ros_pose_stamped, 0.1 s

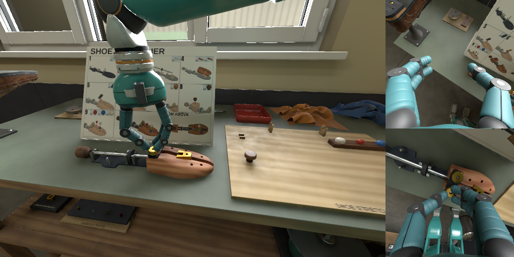R 478 45 76, 0 -4 -100, 20 -98 4, 5, tips 0 -12 145, 12 10 146, -12 10 146. L 506 349 259, 60 16 -79, 26 -97 0, 69, tips 0 44 145, 12 -43 147, -12 -43 147. Base. Head -7 28. Camera 197 -11 253, 88 -11 -46, -12 -99 0
right_pose: {position: {x: 0.4779, y: 0.0453, z: 0.0764}, orientation: {x: 0.995, y: 0.102, z: -0.003, w: 0.019}}
right_gripper: {position: 0.0048}
right_thumb: {thumb_x: 0.0000, thumb_y: -0.0119, thumb_z: 0.1455}
right_index: {index_x: 0.0115, index_y: 0.0098, index_z: 0.1462}
right_middle: {middle_x: -0.0115, middle_y: 0.0102, middle_z: 0.1465}
left_pose: {position: {x: 0.5062, y: 0.3490, z: 0.2588}, orientation: {x: -0.937, y: -0.123, z: -0.325, w: 0.042}}
left_gripper: {position: 0.0694}
left_thumb: {thumb_x: 0.0000, thumb_y: 0.0439, thumb_z: 0.1455}
left_index: {index_x: 0.0115, index_y: -0.0426, index_z: 0.1467}
left_middle: {middle_x: -0.0115, middle_y: -0.0425, middle_z: 0.1466}
base: {forward: 0.0000, left: 0.0000, turn_left: 0.000}
head: {pan: -0.121, tilt: 0.480}

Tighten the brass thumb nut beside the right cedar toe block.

right_pose: {position: {x: 0.4776, y: 0.0447, z: 0.0704}, orientation: {x: 0.990, y: -0.136, z: -0.009, w: 0.022}}
right_gripper: {position: 0.0076}
right_thumb: {thumb_x: 0.0000, thumb_y: -0.0120, thumb_z: 0.1455}
right_index: {index_x: 0.0115, index_y: 0.0143, index_z: 0.1481}
right_middle: {middle_x: -0.0115, middle_y: 0.0114, middle_z: 0.1477}
left_pose: {position: {x: 0.5066, y: 0.3488, z: 0.2591}, orientation: {x: -0.937, y: -0.123, z: -0.325, w: 0.042}}
left_gripper: {position: 0.0697}
left_index: {index_x: 0.0115, index_y: -0.0427, index_z: 0.1467}
left_middle: {middle_x: -0.0115, middle_y: -0.0429, middle_z: 0.1467}
head: {pan: -0.120, tilt: 0.480}
